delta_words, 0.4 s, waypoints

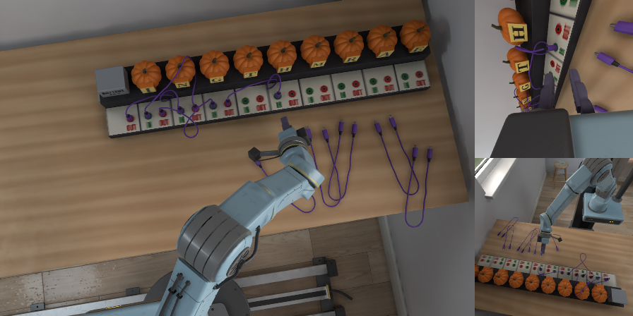R 123 1093 260, -9 62 78, 46 72 -52, 22. Base. Camera 1200, 0 99 15, 100 0 0

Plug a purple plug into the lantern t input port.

R right 15 up 5 near 24 tipnear 5 cw 29 tipleft 35 B500500500
